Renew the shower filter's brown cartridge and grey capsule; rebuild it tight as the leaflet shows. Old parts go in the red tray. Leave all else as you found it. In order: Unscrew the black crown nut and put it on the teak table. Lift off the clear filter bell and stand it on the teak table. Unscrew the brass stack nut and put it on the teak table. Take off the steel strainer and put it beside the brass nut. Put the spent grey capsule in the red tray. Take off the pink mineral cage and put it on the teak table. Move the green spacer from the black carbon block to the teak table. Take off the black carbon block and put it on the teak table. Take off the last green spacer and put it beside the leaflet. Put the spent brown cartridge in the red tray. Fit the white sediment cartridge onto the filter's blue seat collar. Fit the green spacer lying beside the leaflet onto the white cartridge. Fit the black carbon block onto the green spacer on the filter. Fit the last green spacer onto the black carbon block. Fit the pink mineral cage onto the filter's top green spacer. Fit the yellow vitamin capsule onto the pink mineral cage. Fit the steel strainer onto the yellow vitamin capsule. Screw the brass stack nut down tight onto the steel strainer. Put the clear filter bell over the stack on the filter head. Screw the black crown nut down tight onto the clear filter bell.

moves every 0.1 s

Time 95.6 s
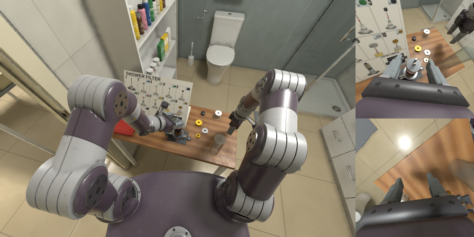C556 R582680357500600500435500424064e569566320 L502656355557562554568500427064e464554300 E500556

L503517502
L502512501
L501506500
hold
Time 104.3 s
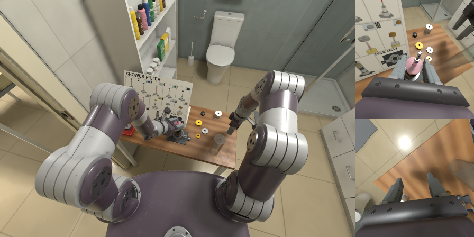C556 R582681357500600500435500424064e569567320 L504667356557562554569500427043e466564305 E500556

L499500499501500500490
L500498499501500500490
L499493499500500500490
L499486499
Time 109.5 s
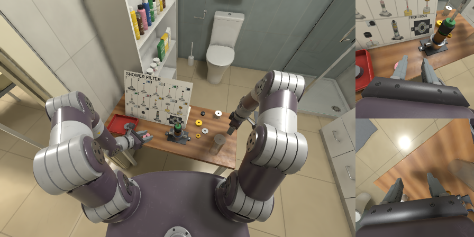C556 R582681357500600500435500424064e569567320 L465679344554562557573501431038e432575308 E500556

L547472499500503499500
L546472499500503499500e542474488
L546472500501503499500e541477482
L547477503501503499500
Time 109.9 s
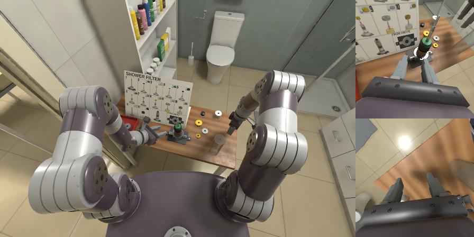C556 R582681357500600500435500424064e569567320 L484667345556562555570501429038e450564304 E500556

L548485510500503499500
L543496516
Re500500501 L533506519e521511505
Re500500502 L523508518e514514504
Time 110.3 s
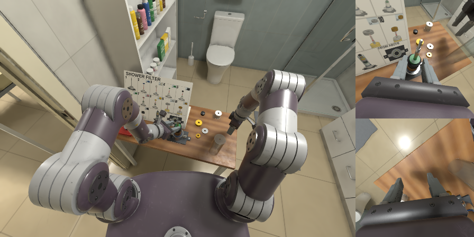C556 R582681357500600500435500424064e569566320 L500667353557562554569500427038e462563303 E500556

L515505513
L508502507
L503500502
hold
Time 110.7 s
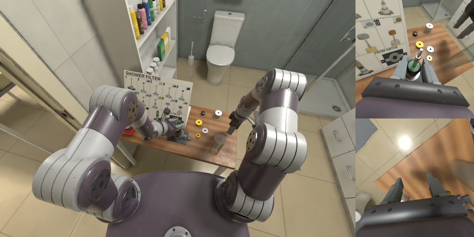C556 R582680357500600500435500424064e569566320 L504668355557562554569500427038e465565304 E500556

L500499499
hold
L500501499
L499502499
L499503500
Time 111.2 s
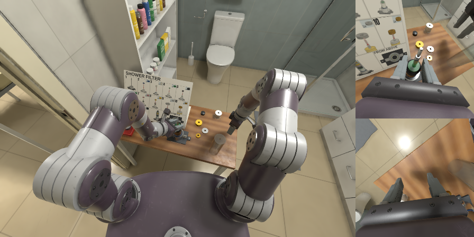C556 R582680357500600500435500424064e569566320 L504668355557562554569500427038e465566305 E500556

L499504500
L499504499
L499504499
L500504499
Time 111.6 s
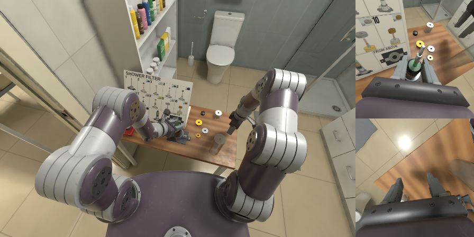C556 R582680357500600500435500424064e569566320 L504670356557561554569500427038e465567306 E500556

L499499498
hold
L500499500
hold
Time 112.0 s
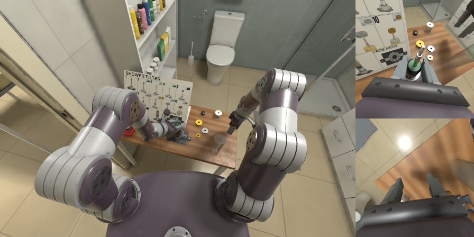C556 R582680357500600500435500424064e569566320 L503670356557562554569500427038e465567305 E500556

hold
hold
hold
L500498499500500500462
hold
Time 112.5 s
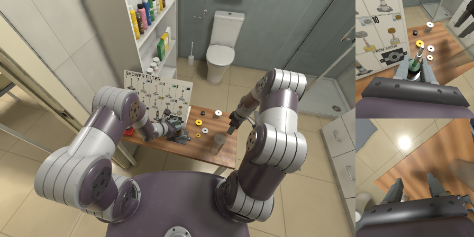C556 R582680357500600500435500424064e569566320 L504670356557562554569500427031e466567305 E500556

L499499499
hold
L499498499
L500493499
L500486499
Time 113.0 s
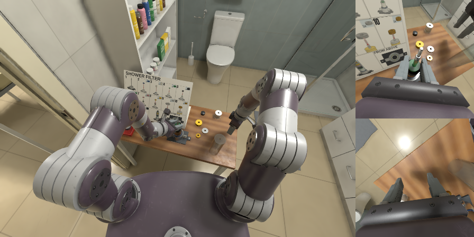C556 R582680357500600500435500424064e569566320 L504668355557562554569500427031e465566305 E500556

L499478499
L499472499
L499469499
L499469499
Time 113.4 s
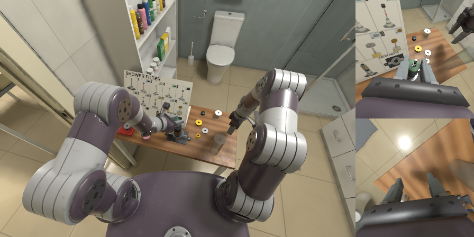C556 R582680357500600500435500424064e569566320 L503656355557562554569500427031e464557299 E500556

L499468499
L501470498
Re500500499 L507477494500503500500e500483492
Re500501498 L514487489500506500500e504489498
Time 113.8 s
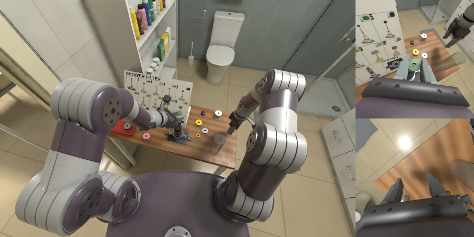C556 R582681357500600500435500424064e569567320 L506646354558562553567500426031e463549292 E500556

L523505482500508499500
L530522476500511499500
L530534477501511499500
L526541479500510499500
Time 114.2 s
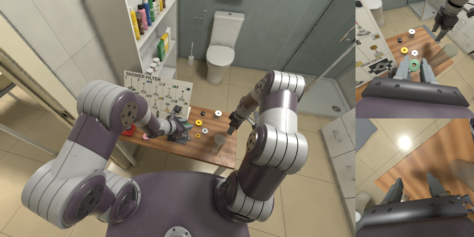C556 R582681357500600500436500424064e569567320 L518657346565562544555500417031e468554296 E500556

L521545482500508500500
Re500500501 L518547484500507500500e518541515
L517548485500506500500
L515548486500506499500
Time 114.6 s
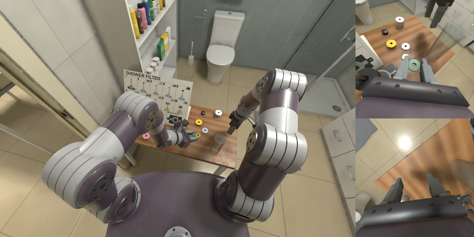C556 R582679357500600500435500424064e569565320 L526676339570562537547500412031e477570303 E500556

L513548487501505500500
L510548489501504500500
L505541493
L501532497
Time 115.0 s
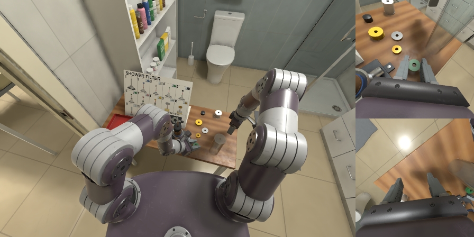C556 R581680357500600500435500424064e569565320 L530695336572561533542500409031e483588308 E500556

L499520498
L498511499
L498505499
Re500501502 Le492504488
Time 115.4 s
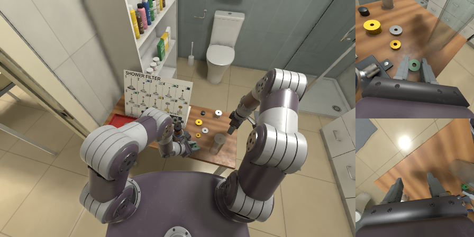C556 R582680357500600500435500424064e569565320 L530699336572561534542500409031e484594310 E500556

hold
hold
hold
L499500499500500500515
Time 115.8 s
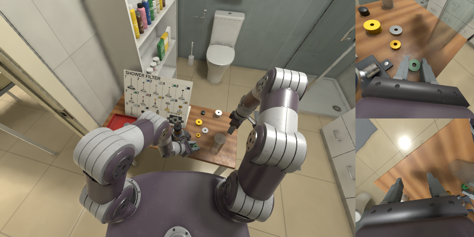C556 R582679357500600500435500424064e569565320 L530698336572561534542500409031e482594306 E500556

hold
hold
hold
hold
hold
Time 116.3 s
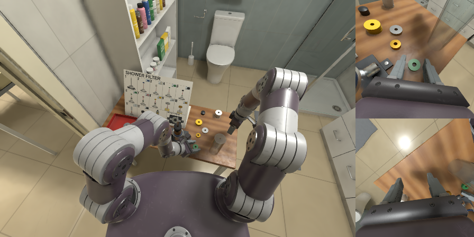C556 R582679357500600500435500424064e569565320 L530698336571561534542500409046e482594306 E500556

L499499499
L496496498
L491491495
L482482491500500500500
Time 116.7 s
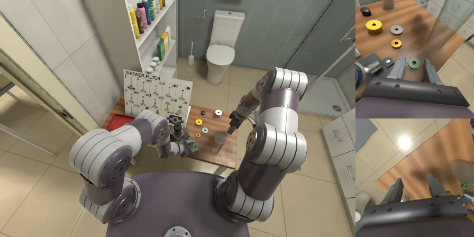C556 R581679357500600500435500424064e569565320 L527696334571561534542500409046e481593306 E500556

L473474489
L467469487500497500500
L463467489500493500518
L460467496500489500500
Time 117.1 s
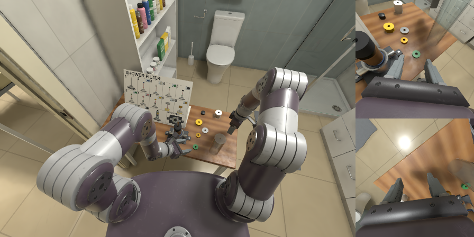C556 R582679357500600500435500424064e569565320 L513683330568562539549501413064e472579302 E500556

L460468506500487499500
L463471519500487499500
L468475531500488500500
L479483540500489500500
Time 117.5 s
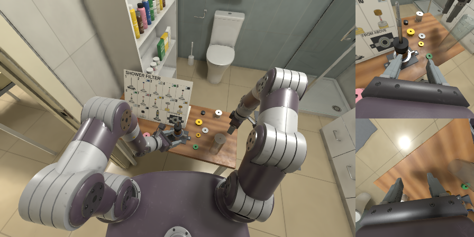C556 R582679357500600500435500424064e570565321 L499672337562561549562500422064e461568299 E500556

L491491543500491500500
L506500537
L517507526
L518508517
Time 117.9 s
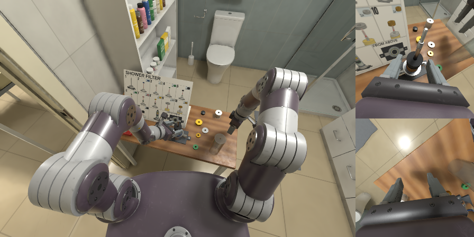C556 R582679357500600500436500424064e569565320 L502673353558562553568500427064e463569303 E500556

L512504511
L506501505
hold
hold
hold
